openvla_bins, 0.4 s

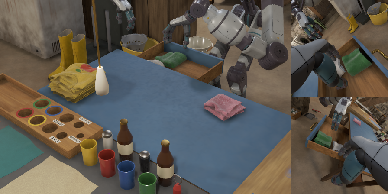R -112 -404 2289, 3 84 55, 63 41 -66, 79, tips 21 8 153, 30 107 155, 6 107 155. L 164 -285 2174, -10 89 45, 76 36 -55, 82, tips 21 -7 153, 30 -109 154, 5 -110 155. Base. Camera 1805, -3 -83 -55

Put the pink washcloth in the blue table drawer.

128 128 128 128 128 128 169 128 128 128 128 128 128 128 128 128 140 134 80 126 127 125 173 128 127 128 128 129 127 129 129 128 128 128 128
